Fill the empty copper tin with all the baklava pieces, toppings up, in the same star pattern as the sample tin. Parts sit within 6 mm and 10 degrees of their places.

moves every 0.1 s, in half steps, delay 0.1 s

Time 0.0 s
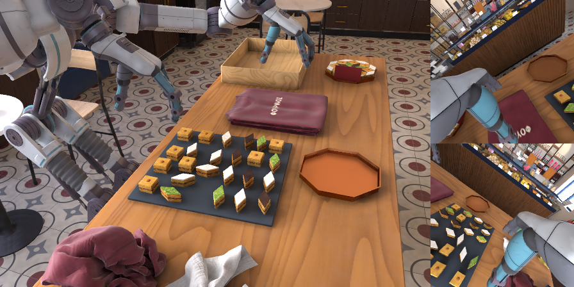C533 R458591428500600500595500470119t521486652i530630654m506630655e327554393 L552605535500600500405500530119t522514652i530370654m506370654e499601643

hold
R500498500 L500502500
R500492500e498486503 Le499498502
R500484500e495474503 L500502500e495492503
R499476502e493464505 Le493488505
R499472502e493456505 Le492486507
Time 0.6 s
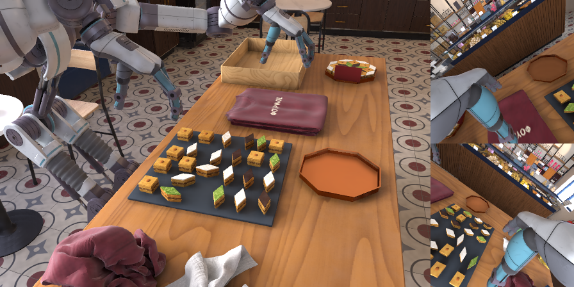C533 R458589428500600500595500470119t521486652i530630654m506630655e326552394 L552605535499600500405499530119t522514652i530370654m506370654e498600643

R500470500e492450507 L499506502e489484507
R501462498e492442507 Le488478508
R500458500e492440507 Le488476508
R499456502e494438508 L500504500e487478507
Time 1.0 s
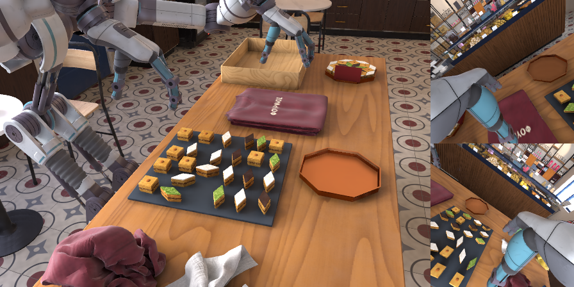C533 R458582428500600500595500470119t521486652i530630654m506630655e325541395 L552605535500600500405500530119t522514652i530370654m506370654e496597644

R500454500e493434509 Le487476507
R500454500e493434509 Le487474507
R500456500e493438509 L500502500e487474507
R500458500e493440509 Le486474504
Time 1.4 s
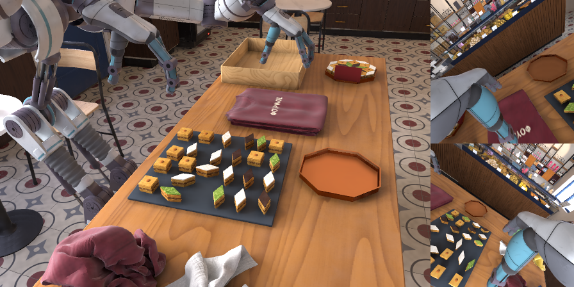C533 R458574428500600500595500470119t521486652i530630654m506630655e324528397 L552605535499600500405499530119t522514652i530370654m506370654e494592646

R500462500e494440508 Le485474506
R500468500e494440508 L498498499e483470505
R500474500e495442506 Le485468506
R500482500e495454506 Le486476504
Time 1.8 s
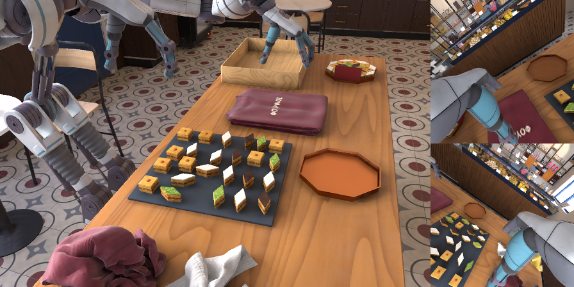C533 R458565428500600500595500470119t521486652i530630654m506630655e323515398 L552605535499600500405499530119t522514652i530370654m506370654e491586647

R501490498e499468504 L500500500
Re499482504
R501500498
hold
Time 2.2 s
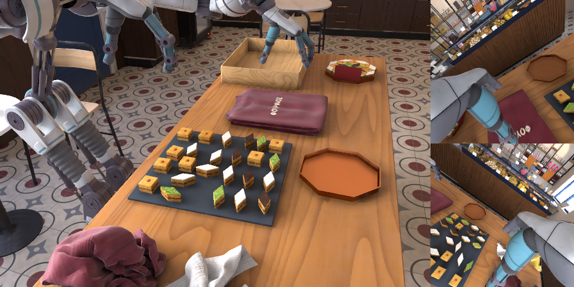C533 R458562428500600500595500470119t521486652i530630654m506630655e323507400 L552605535499600500405499530119t522514652i530370654m506370654e489582647

L500494500
hold
hold
B502502496
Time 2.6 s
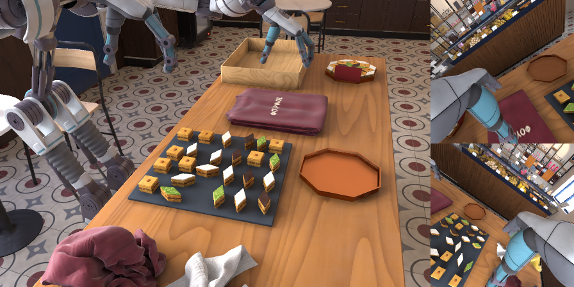C533 R458563428500600500595500470119t521486652i530630654m506630655e323508400 L552605535499600500405499530119t522514652i530370654m506370654e489582647

B510507486
B521515471
B532522456
B541527444
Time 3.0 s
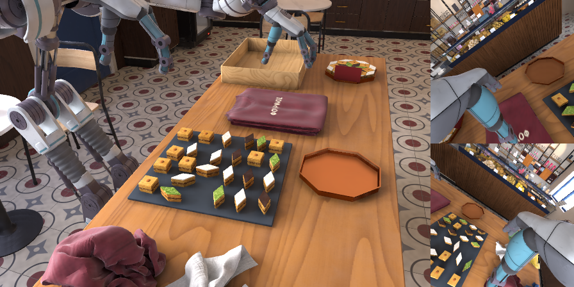C533 R456562425501600500594499466119t521486652i530630654m506630655e321508402 L554604529500600500406500534119t522514652i530370654m506370654e497582644

B546530437
B548532435
B545530438
B540527445
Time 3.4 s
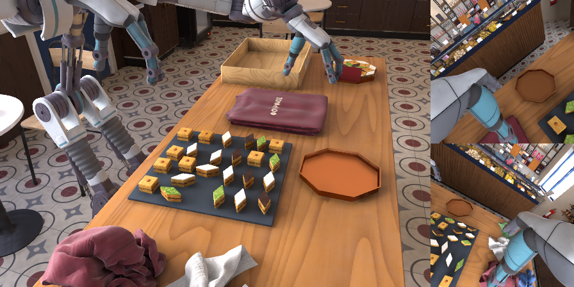C533 R453563415500600500587500451119t521486652i530630654m506630655e315508415 L567605500499600500413499549119t522514652i530370654m506370654e528582623

B531521456
B521514470
B509506486
hold
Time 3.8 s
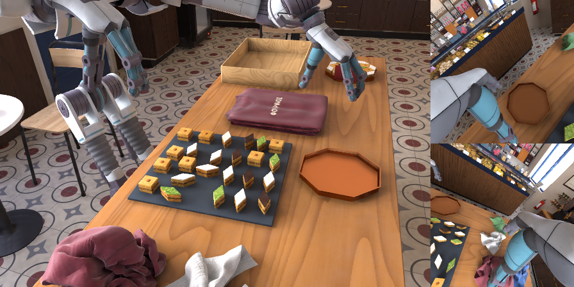C533 R450563408500600500580500440119t521486652i530630654m506630655e311508425 L573606478499600500420499559119t522514652i530370654m506370654e551582603

hold
hold
hold
hold
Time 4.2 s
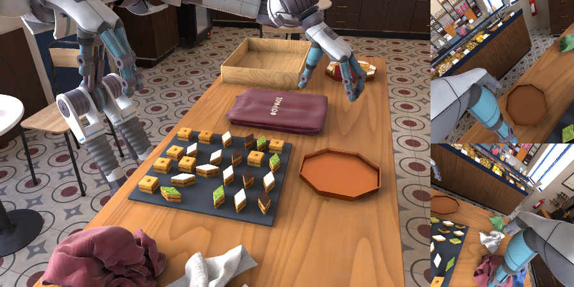C533 R447562407501600500580500439119t521486652i530630654m506630655e311508426 L571605476500600500420500560119t522514652i530370654m506370654e551582603

hold
hold
hold
hold
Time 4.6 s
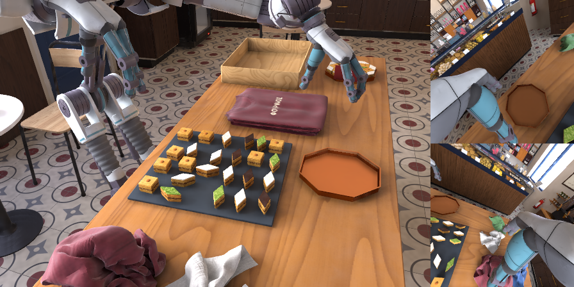C533 R448563407500600500580500439119t521486652i530630654m506630655e311508426 L572605476499600500420499560119t522514652i530370654m506370654e551582603

hold
Le503488502
Le509466507
L500498500e514446514
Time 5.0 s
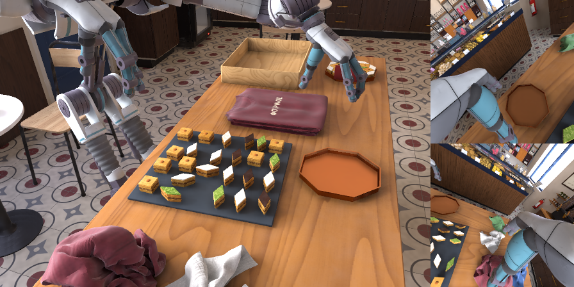C533 R448562407500600500580500439119t521486652i530630654m506630655e311508426 L572605476499600500420499560119t522514652i530370654m506370654e551582603

L500498500e514438514
L498498499e513436513
Le510438510
L500500500500502500500e510438510
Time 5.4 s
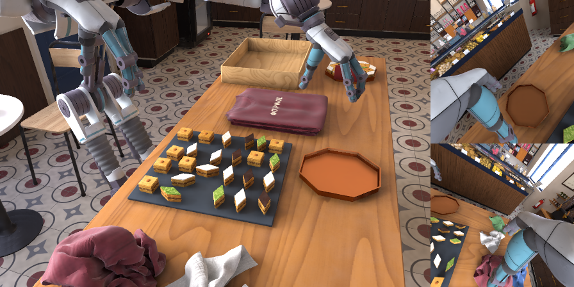C533 R448562407500600500580500439119t521486652i530630654m506630655e311508426 L572605476500600500420499560119t522514652i530370654m506370654e554570605

Le508436506
L498500499e506438505
Le503438502
Le502440501
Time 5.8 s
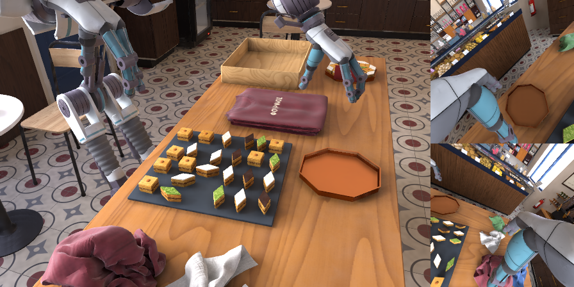C533 R448562407500600500580500439119t521486652i530630654m506630655e311508426 L572605476500600500420499561119t522514652i530370654m506370654e556557607

Le500438503
L500500500e500438497
Le498438496
Le497440495
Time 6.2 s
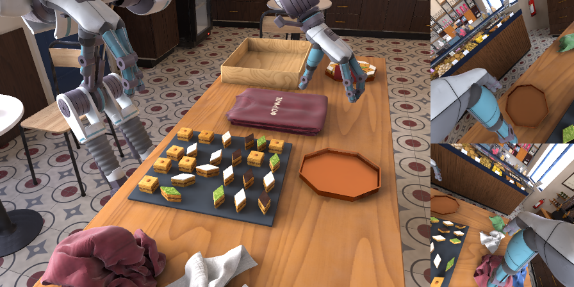C533 R448562407500600500580500439119t521486652i530630654m506630655e311508426 L572605476499600500420499560119t522514652i530370654m506370654e556545607

Le495450496
hold
hold
hold
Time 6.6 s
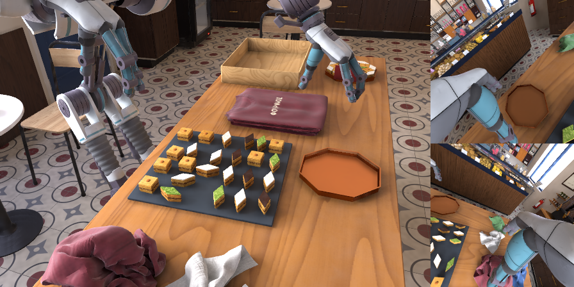C533 R448562407500600500580500439119t521486652i530630654m506630655e311507426 L572605476499600500420499560119t522514652i530370654m506370654e555535606

hold
hold
hold
Li498500500m500515500
Li495500500m500548488
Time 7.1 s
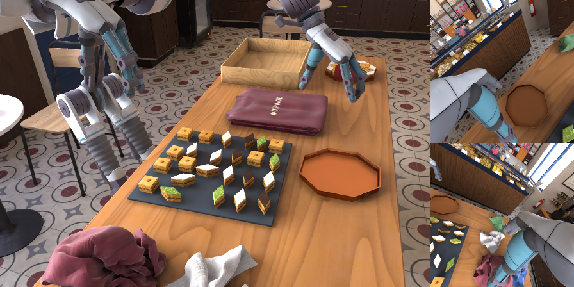C533 R448562407500600500580500439119t521486652i530630654m506630655e311508426 L572605476499600500420499560119t522514652i530370654m506370654e555535606

Li493500499m502569459
Li494500499m503557442
Lm503528452
hold
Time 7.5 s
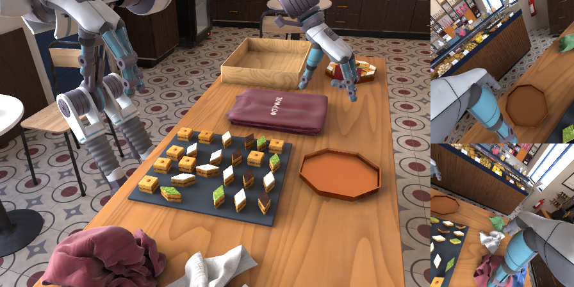C533 R448562407500600500580500439119t521486652i530630654m506630655e311508426 L572605476499600500420499560088t522514652i523371653m507439617e555535606

Lm500501493
hold
hold
L489506504500510500500t500499500i499507502
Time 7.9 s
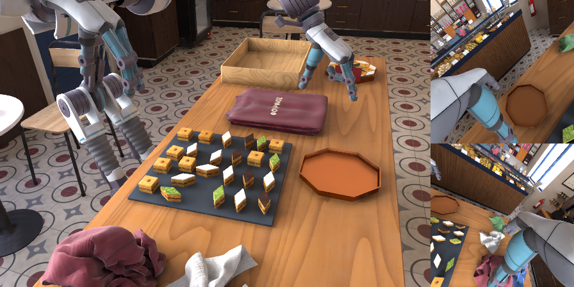C533 R448562407500600500580500439119t521486652i530630654m506630655e311508426 L572605476499600500420499560085t522514652i522371653m508445593e555535606

L478514508500520500500t500496501i500512502
L469526513500530500500t500493502i500514502
L465532515500534500500t500490501i500512500
L462540516500538500500t500489501i500511500e501518531
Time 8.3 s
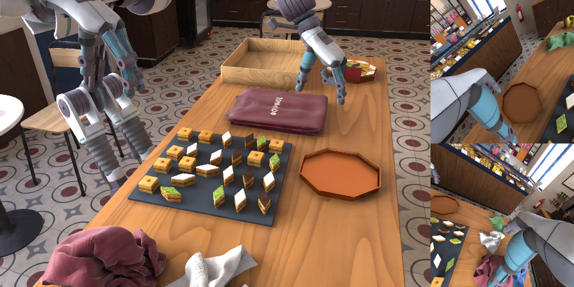C533 R448562407500600500580500439119t521486652i530630654m506630655e311508426 L568608477500600500430500572074t522509653i522384655m508445593e555537609

L462544516500538500500t500489500i500511500e499514530
L463548514500538500500t500490499i500511500
L464544512500540500500t500490500i500511500
L465552515500540503500t500490500i500511500
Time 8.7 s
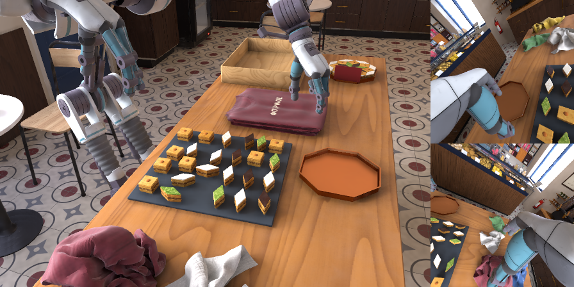C533 R448562407501600500580500439119t521486652i530630654m506630655e311507426 L560617480501600500452500588053t522495653i522398655m508445593e555541615

L465548515500538503500t500490500i500505500
L463548514499538502500t500490500i500504500
L463548514500538500500t500490500e500514510
L466548514500538500500t500499500i500505500m500500499
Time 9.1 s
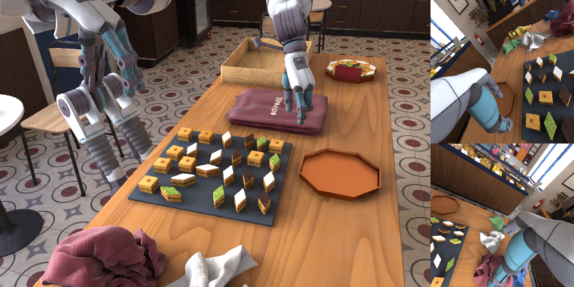C533 R448562407500600500580500439119t521486652i530630654m506630655e311507426 L552627483500600500478500597037t522483653i522405655m508445593e555546619

L467546512502538501500t500489499i501515498m500500497
L467550512500540503500t499500500i499500500m500501500
L467552512500540503500t500498500i500499500m500500501
L472550513500538500500t500501500i499492501
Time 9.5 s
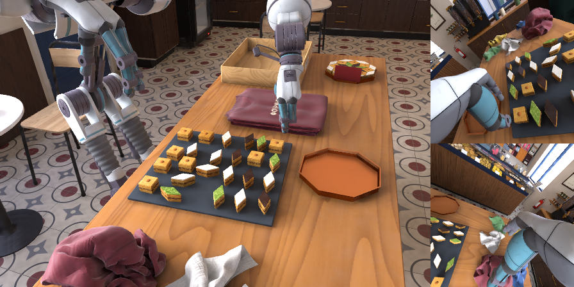C533 R448562407500600500580500439119t521486652i530630654m506630655e311508426 L545637485500600500505500600027t521477653i522413654m509446592e555549619

L477544510500538500500
L481536508500532500500
L486526504502524501500e500516490
L493514502502514501500
